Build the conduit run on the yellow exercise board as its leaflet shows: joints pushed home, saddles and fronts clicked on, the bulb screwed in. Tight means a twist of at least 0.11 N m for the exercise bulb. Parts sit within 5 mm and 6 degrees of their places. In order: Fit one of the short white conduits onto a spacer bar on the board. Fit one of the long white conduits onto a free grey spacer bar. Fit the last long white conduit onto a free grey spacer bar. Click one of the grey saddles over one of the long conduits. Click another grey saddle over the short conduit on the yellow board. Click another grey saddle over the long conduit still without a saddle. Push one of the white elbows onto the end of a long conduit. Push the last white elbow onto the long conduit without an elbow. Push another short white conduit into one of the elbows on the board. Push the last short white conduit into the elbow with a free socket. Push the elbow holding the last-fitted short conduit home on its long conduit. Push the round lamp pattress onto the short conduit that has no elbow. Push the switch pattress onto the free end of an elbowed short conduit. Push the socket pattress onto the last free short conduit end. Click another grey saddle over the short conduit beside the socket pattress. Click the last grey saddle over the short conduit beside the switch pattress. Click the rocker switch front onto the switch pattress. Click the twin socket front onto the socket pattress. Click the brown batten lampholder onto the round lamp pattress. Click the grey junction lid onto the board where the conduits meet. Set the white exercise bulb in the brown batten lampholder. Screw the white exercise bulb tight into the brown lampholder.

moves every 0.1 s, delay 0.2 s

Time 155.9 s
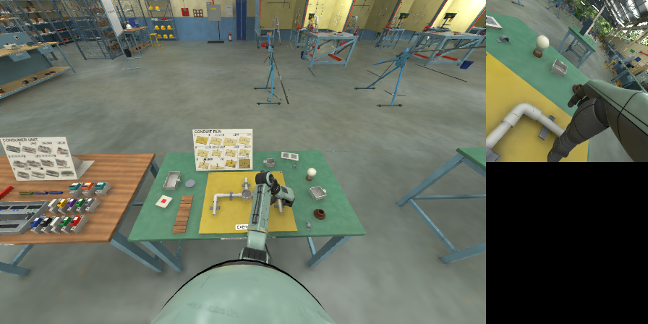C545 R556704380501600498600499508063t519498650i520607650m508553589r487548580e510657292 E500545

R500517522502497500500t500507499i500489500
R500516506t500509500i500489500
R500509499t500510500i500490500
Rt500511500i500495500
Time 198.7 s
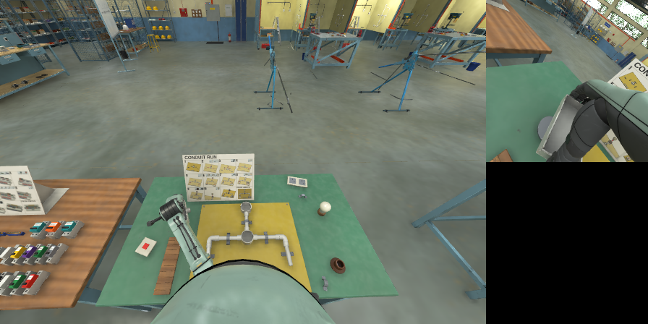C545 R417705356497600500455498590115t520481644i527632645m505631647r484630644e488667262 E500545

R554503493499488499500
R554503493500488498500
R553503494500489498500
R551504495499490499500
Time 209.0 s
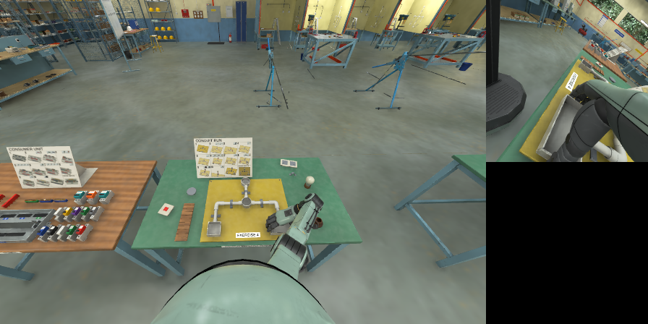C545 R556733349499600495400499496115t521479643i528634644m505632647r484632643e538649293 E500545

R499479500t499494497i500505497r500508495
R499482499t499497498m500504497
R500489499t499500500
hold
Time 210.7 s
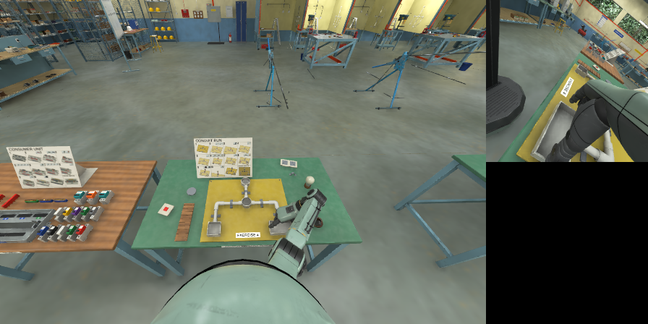C545 R556723349499600495400499496083t520487647i519625648m508553592r486548581e536651290 E500545

R500493500500508500500t500511501i500492502
R502489500500513500500t500510500i500491501
R504487499501518500500t500510500i500489501
R507486499501522500500t500511500i500490500
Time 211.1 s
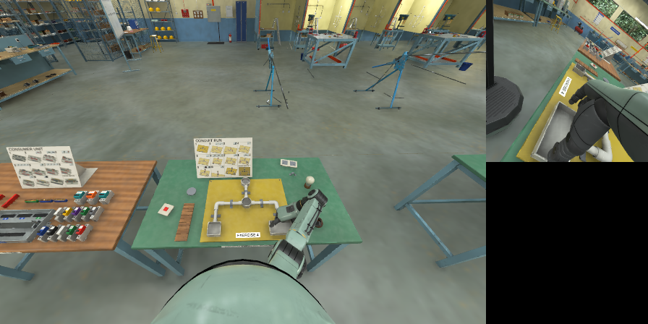C545 R556721349499600495400499504069t520498649i520619650m508553590r486548580e535653287 E500545

R509488498500524500500t500511500i500490500
R512490498501525500500t500511500i500490500
R514491498501526499500t500511500i500489500
R516493498500526499500t500510500i500489500
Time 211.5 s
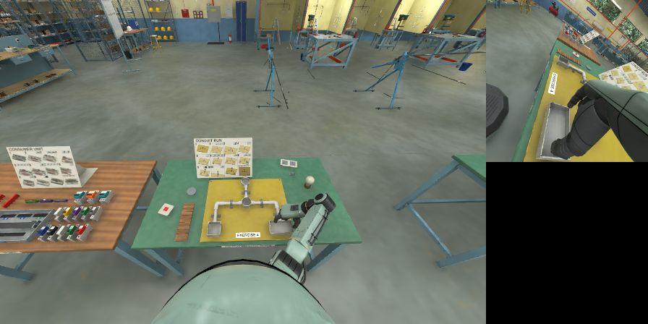C545 R559715348498600497407499538049t520511649i520605650m508553590r486548580e534658278 E500545

R517495498501525500500t500509500i500489500
R519497498501525499500t500509500i500489500
R520498497500525499500t500499500i500497500r500500499
R520499497500525499500t500506499i501492499m500500498r500500497
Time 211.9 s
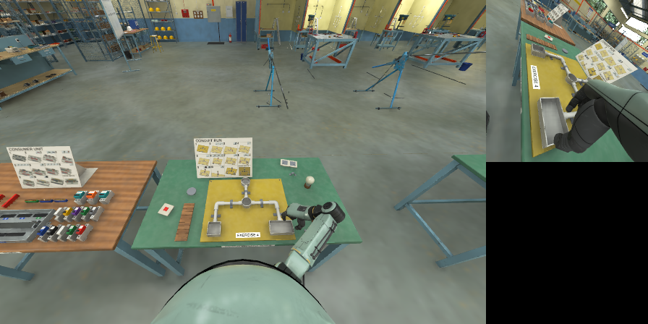C545 R567712348497600499429499571031t520523649i520591650m508553590r486548580e531661271 E500545

R521500498501526499500t500499500i500497500m499500500r501500500
R522501498500526498500t500504500r500500501
R523502497500525498500t500505499i500494499m500499500r500500501
R524503497500525499500t500501500i499500500m500500501
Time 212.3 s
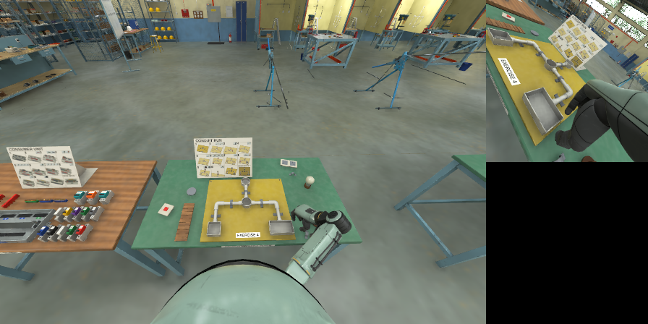C545 R576712347498600500462499593024t520526648i520585650m508553589r487548579e528664265 E500545

R524503497500525499500t499500500i500501500
R522503498500523498500t500498501
R518503498500519498500
R513502499500513498500
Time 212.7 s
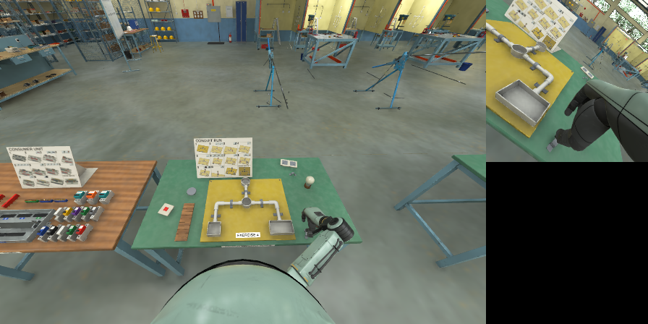C545 R587713346498600500500500600022t519528648i520585650m508552590r486548579e525665262 E500545

R508501500500508499500
R504501500500504499500
hold
hold
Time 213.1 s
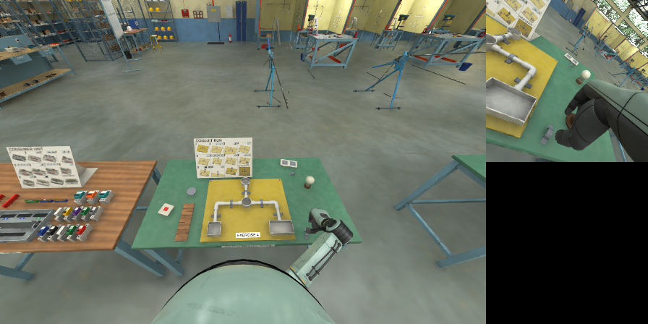C545 R592713345499600500517500599023t520527649i520585650m508553590r486548579e525665262 E500545

hold
R500502500
R500509500e500509500
R500517500e500518500
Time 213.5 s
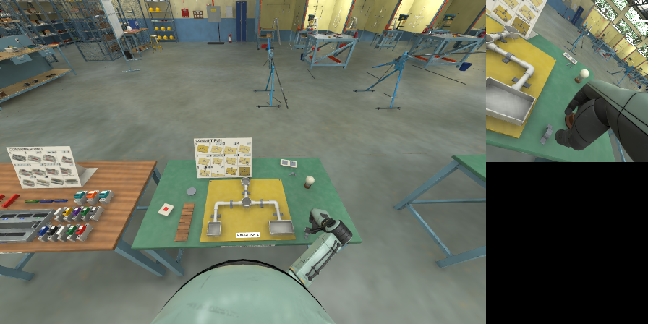C545 R592714345500600500518500598023t520527649i520585650m508553590r486548579e524665261 E500545

R500523500e500522500
R500524500e500521500
R500524500e500521500
R500520500e500521500
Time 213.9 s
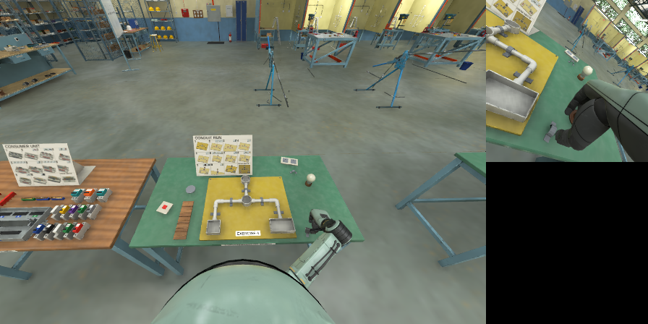C545 R592715345500600500518500598023t520527649i520585650m508553590r486548579e524665261 E500545

R499512500e500519500
hold
R500500500
hold
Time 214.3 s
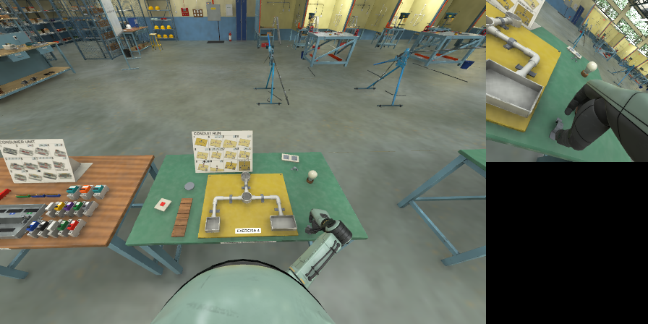C545 R592713345500600500518500598023t520527649i520585650m508553590r486548579e524666261 E500545

hold
hold
R500509500500501500500
R500517500499501501500
R499517500
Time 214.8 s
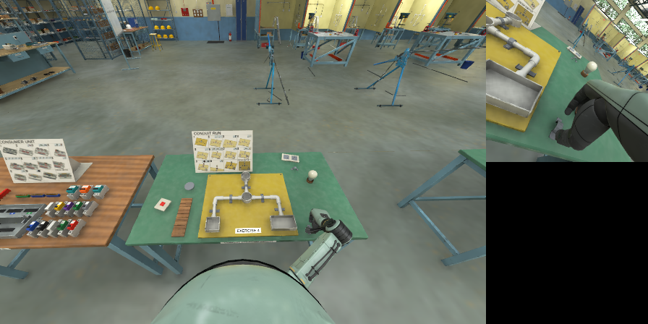C545 R592714345500600500518500598023t520527649i520585650m508553590r486548579e524666261 E500545

R500513500
R500508499
hold
hold
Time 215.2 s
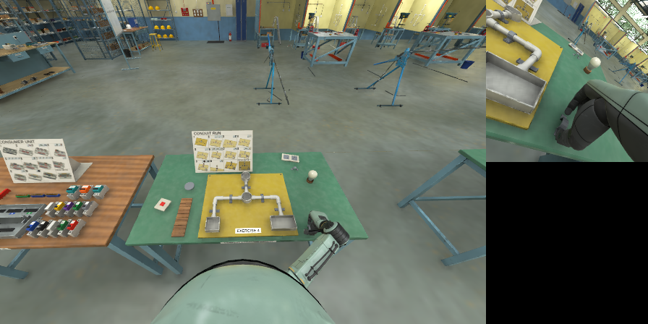C545 R592721345499600499519501598023t520527649i520585650m508553590r486548579e524665261 E500545

hold
Rt500503500i500498500
Rt500507500i500495500
Ri500495500
Rt500506500i500495500
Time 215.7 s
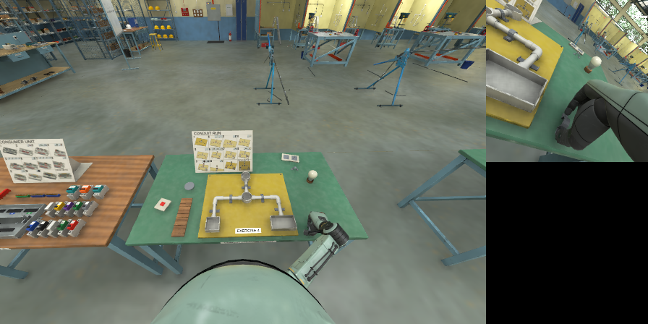C545 R592721345499600499519501598019t520530649i520583650m508553590r486548579e524666261 E500545

Rt499505500i500495500
Rt500501500i500499500
Rt500504499i500495499m500500499
Rt501506498i501493498m500500496r500500497
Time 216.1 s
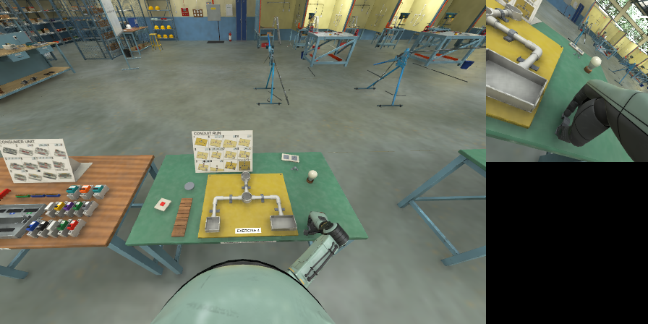C545 R592721345499600500519501598013t519534649i520580651m508553590r486548579e524666261 E500545

Rr500500496
Rt500507498i501493498m500500496
Ri501494499m500500496r500500497
R500499500m500500496r500501497
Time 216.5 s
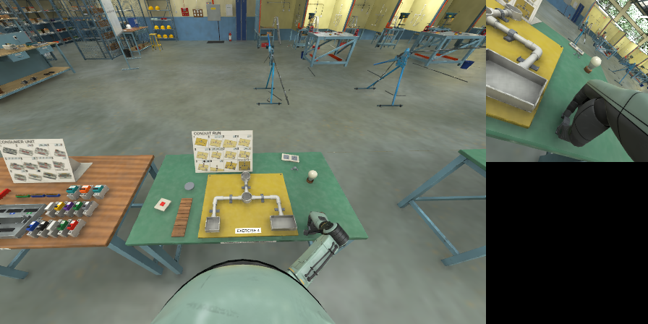C545 R592721345499600500519501598010t520536648i521577650m508553586r486549576e524666261 E500545

R500497501
R500491501500501500500t501506499i501493499m500500498r500501498
R500483500500503500500t501507498i501492498m500500498r500501498
R500475499500510500500t501509498i501491498m500500497r500501497
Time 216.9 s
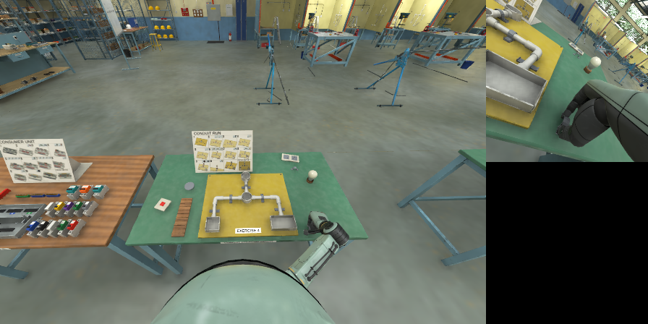C545 R592719345499600500520500598009t519537648i521577650m508553582r486550573e524666261 E500545

R499469501500517500500t501511497i501490497m500500497
R493469505500522500500
R486473510500525500500t501512497i501489497m500501497r500501498
R479482516499525500500
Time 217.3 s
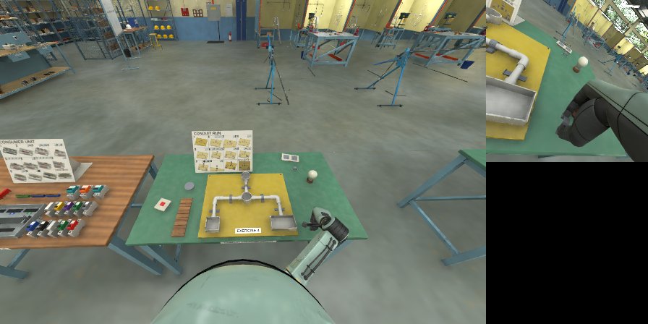C545 R591707346499600500542500591009t519537648i521576650m508553579r486551570e520667261 E500545

R474489520499524500500
R472493522500524500500
R470496523500524500500
R468498525500524500500
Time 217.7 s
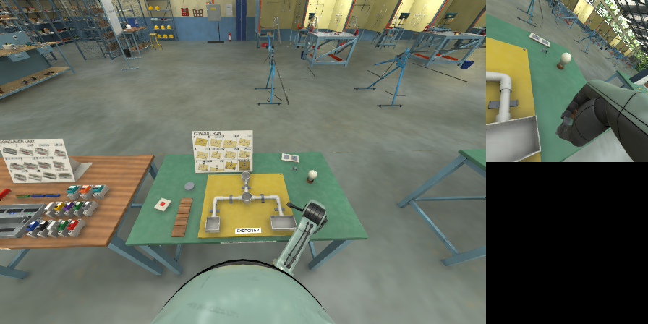C545 R580701354499600500573501569009t519537648i521577650m508554576r486551568e514667262 E500545

R467500526500524500500
R466502526500524501500
R467504525500525501500
R472505522500524500500
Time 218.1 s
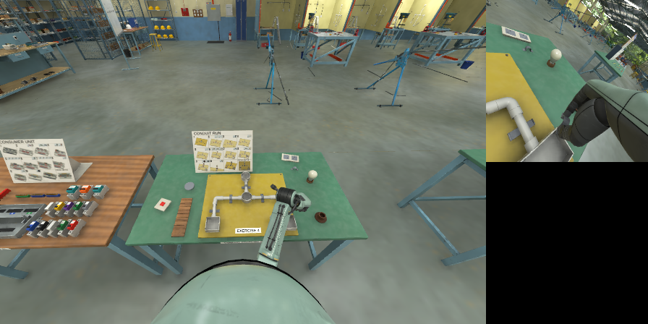C545 R566700365499600500593501537009t519537648i521577650m508554576r486551568e511665271 E500545

R478508517500521500500
R485511511500515501500
R493512505500509501500
R499508501500505500500
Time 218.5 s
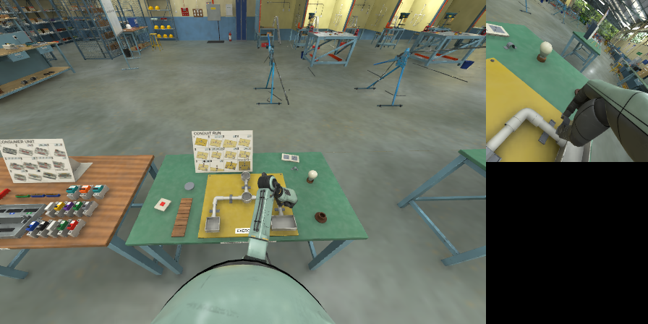C545 R556704372499600501600501507009t519537648i521577650m508554576r486551568e509662282 E500545

hold
hold
R499501500
R499508502499501500500
R499515503499502499500
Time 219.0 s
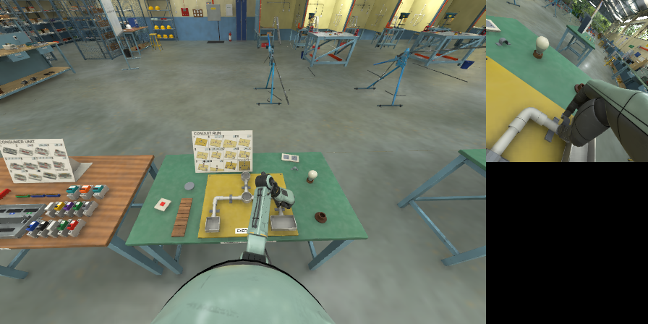C545 R555706373500600501600500502009t519537648i521577650m508554576r486551568e509661283 E500545

R499518502
R499518501500501499500t502511497m500500499r500500499
R500514500
R500511500
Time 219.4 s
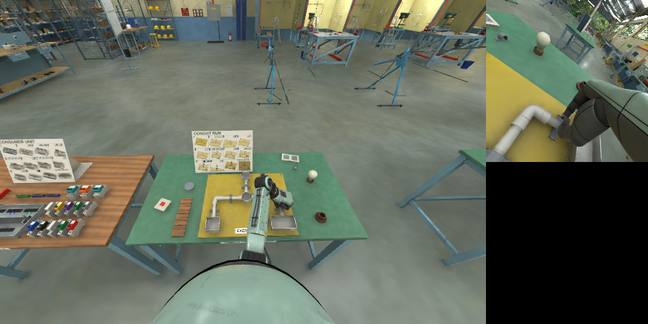C545 R555713373500600500600500500009t519537648i521577650m508554576r486551568e509661284 E500545

R500509500
R500508500
hold
R500506500
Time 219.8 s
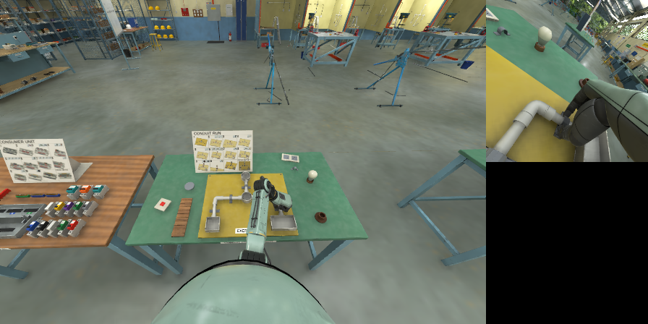C545 R555717374501600500600499500009t520537648i521577650m508554576r486551568e509661285 E500545

hold
hold
R500504500t501506499i501494499
R500502500t500501500i500499500
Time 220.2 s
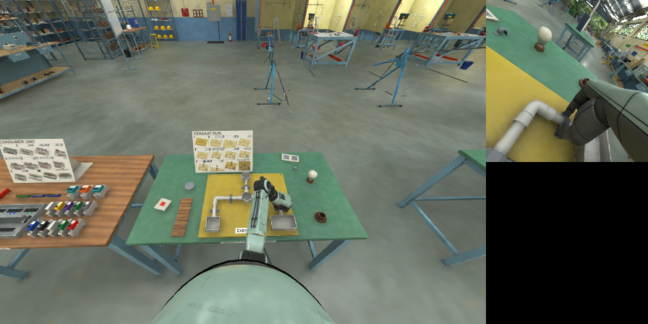C545 R555717374501600500600499500009t520537648i521576650m508554575r486551568e509661285 E500545

R500501500t500499500i500501500
hold
R500500500t500499500i500501500
R500498500t500499500i500501500
R500492500t500495500i499505500m500500501r500500501
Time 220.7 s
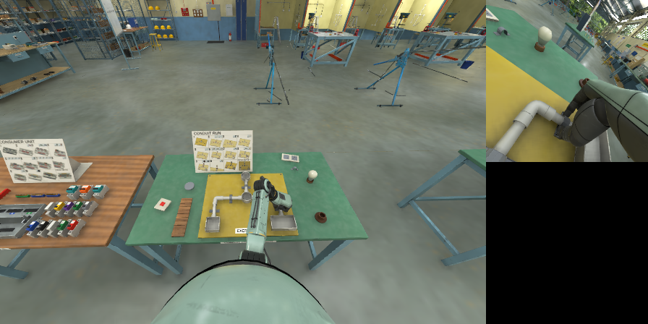C545 R555717374501600500600499500011t519535648i520578650m508554575r486551568e509661285 E500545

R500484500t500493500i499507500m500500502r500498505
R500472500i499505500m500498509r500499506
R502464500500501500500m500499510r500499506
R517468501500502501500m500499509r500499506
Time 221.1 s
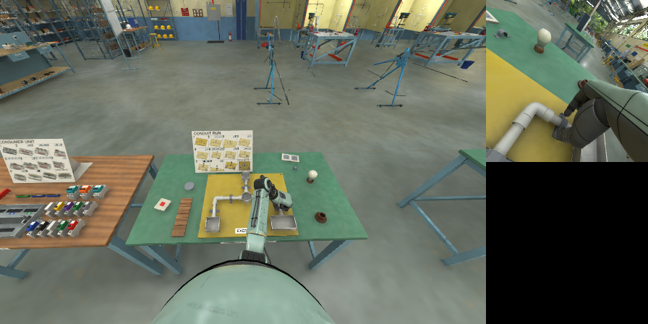C545 R555712373501600500600499500020t519530649i520584650m508554577r486550570e509661285 E500545

R533478502499502501500m500499504r500499506
R543490503499503501500m500500503r500499504
R547498504m500501503
R548503503500502500500m500501502
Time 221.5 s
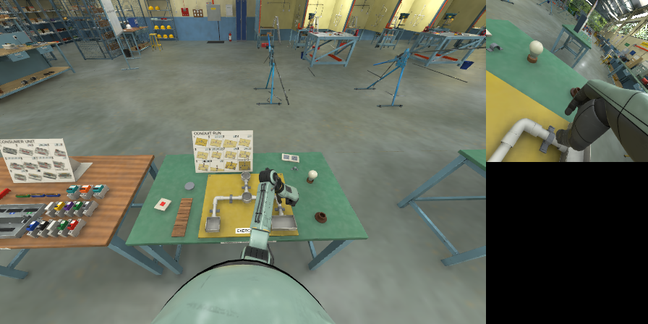C545 R565699374500600500600500497021t519528648i520585650m508552587r486549578e514658290 E500545

R547504502r500500501
R544504502501502499500
R539504502501502499500
R529504502
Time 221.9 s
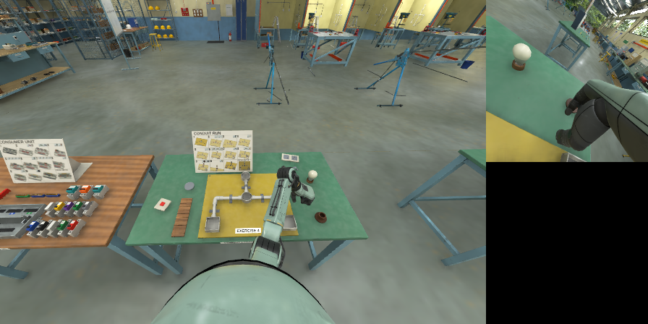C545 R585701376499600499600501494022t519528648i520585650m508552589r486549579e524653295 E500545

R518503502500501500500
R508501501
hold
hold
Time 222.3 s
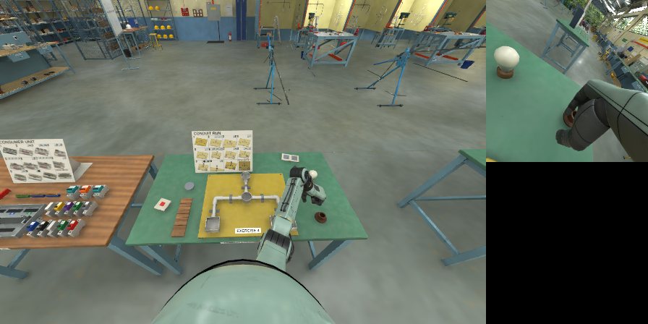C545 R596702377499600499600501492022t519528648i520585650m508552589r486549580e528649298 E500545

hold
hold
B505500500
B514500500
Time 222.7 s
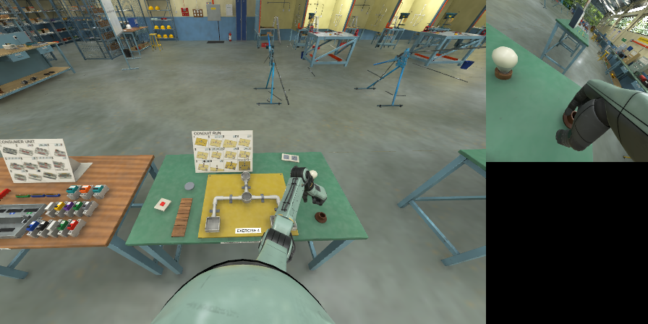C545 R597702377499600500600501492022t519528648i520585650m508552589r486549580e528650298 E500545

B523500500
B532500500
B541500500
B547500500
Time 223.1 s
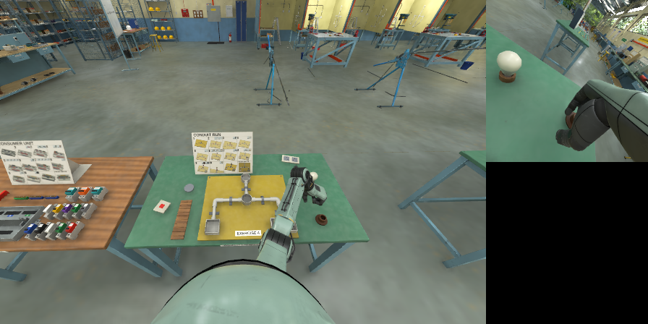C545 R597702377499600500600501492022t519528648i520585650m508552589r486549580e528650301 E500545

B552500500
B556500500
B559500500
B560500500
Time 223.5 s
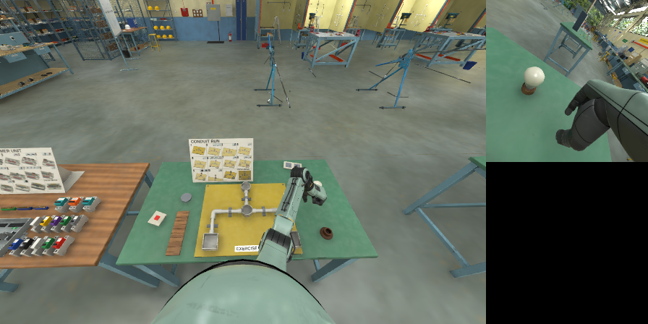C545 R597702377499600500600501492022t519528648i520585650m508552589r486549580e528650301 E500545

B559500500
B556500500
B551500500
B545500500
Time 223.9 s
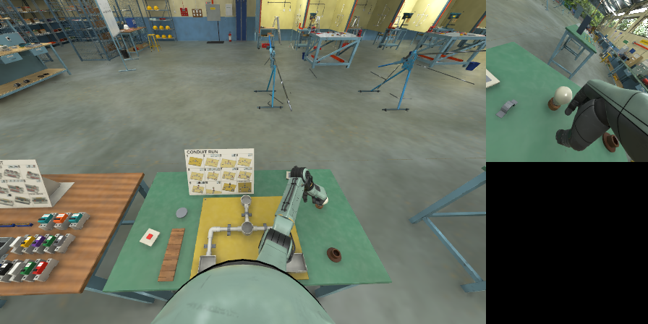C545 R597702376499600499600501492022t519528648i520585650m508552589r486549580e528650300 E500545

B538500500
B531500500
B522500500
B512500500
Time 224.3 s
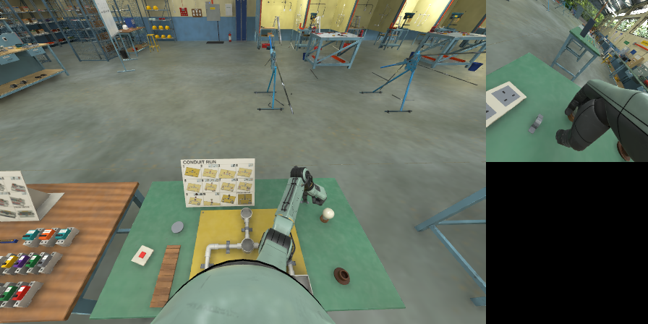C545 R597702376499600499600501492022t519528648i520585650m508552589r486549580e528650299 E500545

hold
hold
hold
hold
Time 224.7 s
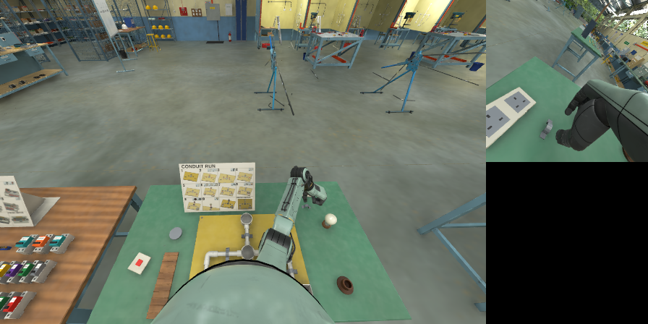C545 R597702376499600499600501492022t519528648i520585650m508552589r486549580e528650297 E500545

hold
hold
hold
hold
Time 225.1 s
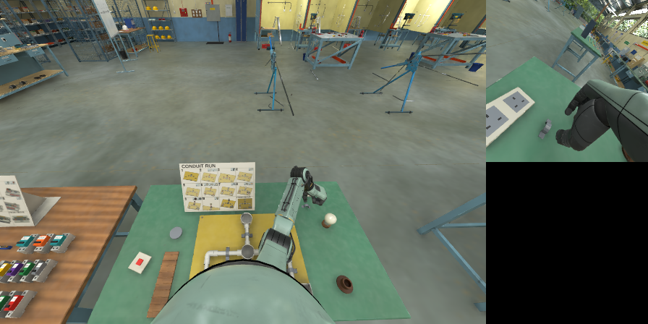C545 R597702376499600499600501492022t519528648i520585650m508552589r486549580e528650297 E500545

R500507502
R501516505
R502522507
R502525507501500499500
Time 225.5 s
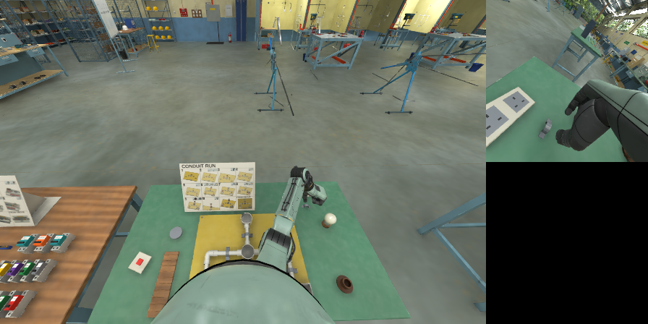C545 R597704377499600500600501492022t519528648i520585650m508552589r486549580e529649299 E500545

R501527505
R501526503
R501520502
R500513501
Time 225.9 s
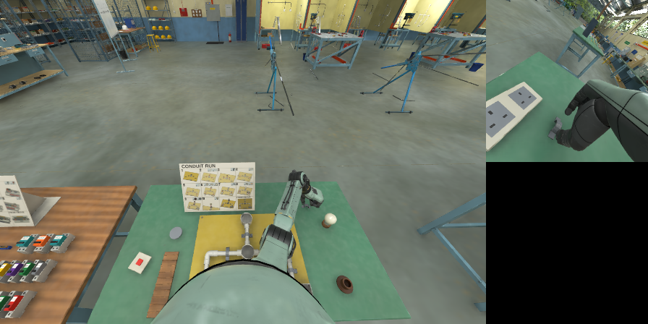C545 R597716380500600500600500492022t519528648i520585650m508552589r486549580e530646302 E500545

R500506500
hold
hold
hold
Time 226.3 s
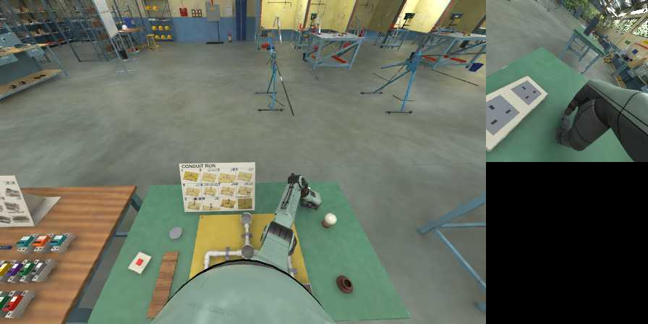C545 R598721380500600500600500492022t519528648i520585650m508552589r486549580e530646302 E500545

Rt500501500i500497500
Rt501505500i501494500
Ri501494500
Rt500504500i501494500
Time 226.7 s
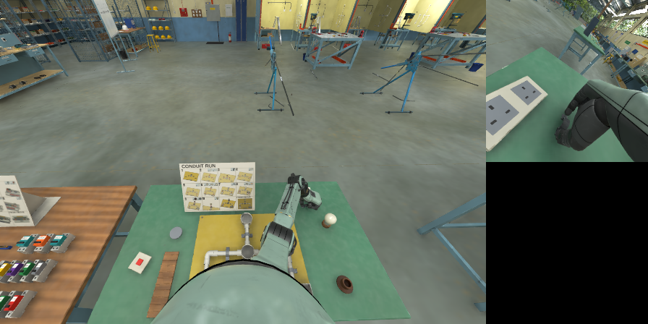C545 R598721380500600500600500492019t519529648i520582650m508552589r486549580e530646302 E500545

Rt500503500i501494500
Rt500503500i501494500
Rt500504500i501494500
Rt500502500i500497499
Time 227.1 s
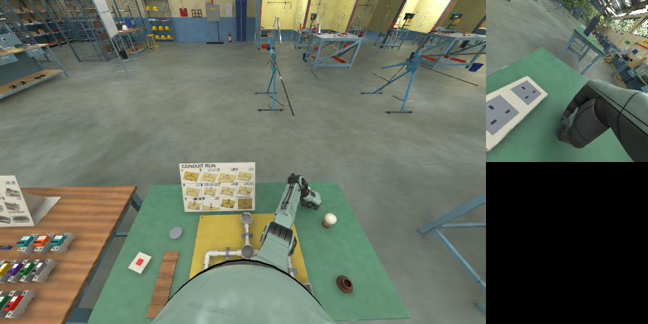C545 R598721380500600500600500492011t520533649i521576651m508552589r486549580e530646302 E500545

Rt500506499i500493498m500500498r500500498
Rt501510497i501490496m500500496r500500496
R500501500t501511497i502489497
Rt501513497i502488497m500500496r500500496
R500500500m500500496r500500497
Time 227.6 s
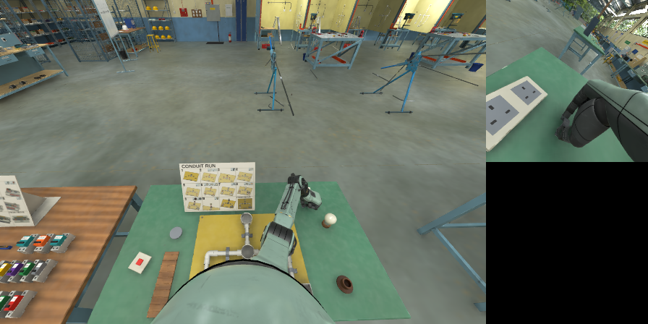C545 R598721380500600500600500492010t520534649i521574650m508553586r486549577e530646302 E500545

R500499500m500500496r500500497
R500497500m500500496r500501497
R500490500500498500500
R500481500500496500500m500500496r500501497
